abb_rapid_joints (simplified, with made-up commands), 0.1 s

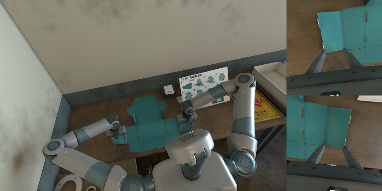R joints 112 34 -124 128 -88 63 -91, 467 -163 41, 0 -1 -100, -2 -100 1, 72. L joints 109 62 -119 125 89 -75 61, 478 337 41, 0 1 -100, -2 -100 -1, 72. Torso joints 597. Base. Camera -151 153 1101, 71 -5 -71, -17 -98 -11
T_ROB_R: MoveAbsJ [112.2,34.2,-123.8,127.9,-87.7,63.4,-91.0], v10, fine, tool0;
T_ROB_R: g_MoveTo 72.3;
T_ROB_L: MoveAbsJ [108.8,61.6,-119.4,125.4,89.5,-75.3,60.6], v10, fine, tool0;
T_ROB_L: g_MoveTo 72.0;
Set_torso [596.9];
Set_base [0.0,0.0,0.0];

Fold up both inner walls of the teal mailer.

T_ROB_R: MoveAbsJ [114.4,23.0,-123.7,124.0,-81.8,70.4,-86.9], v500, fine, tool0;
T_ROB_R: g_MoveTo 70.4;
T_ROB_L: MoveAbsJ [110.9,51.7,-120.8,127.4,88.1,-82.2,71.5], v400, fine, tool0;
T_ROB_L: g_MoveTo 70.1;
Set_base [-0.1,0.0,0.0];
